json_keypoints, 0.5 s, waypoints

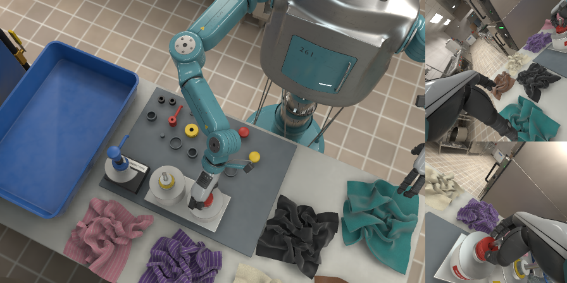R 622 -143 1065, 1 0 -100, 98 -21 0, 32, tips 14 23 124, 24 70 125, 7 70 124. L 380 318 1244, 0 0 -100, -100 0 0, 96, tips 15 12 123, 21 -106 124, 4 -106 125. Base. Camera 868 -6 2198, -34 -16 -93, -43 90 0
{"right": {"points": [621.8, -143.9, 1184.7, 597.1, -138.0, 1064.6, 647.8, -148.8, 1064.8], "thumb": [14.4, 23.0, 123.8], "index": [23.7, 70.1, 125.2], "middle": [6.7, 69.5, 123.8]}, "left": {"points": [379.5, 318.5, 1364.0, 321.5, 318.4, 1244.0, 437.5, 318.5, 1244.0], "thumb": [15.2, 12.0, 123.1], "index": [21.2, -105.7, 124.2], "middle": [4.1, -106.2, 125.3]}, "base": [0.0, 0.0, 0.000]}

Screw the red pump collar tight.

{"right": {"points": [621.1, -145.0, 1175.0, 610.5, -124.1, 1055.0, 631.0, -165.9, 1055.0], "thumb": [15.5, 26.9, 123.6], "index": [23.7, 68.6, 124.9], "middle": [6.6, 68.6, 124.5]}, "left": {"points": [380.6, 318.2, 1363.7, 322.5, 318.1, 1243.8, 438.5, 318.1, 1243.7]}, "base": [0.0, 0.1, 0.000]}
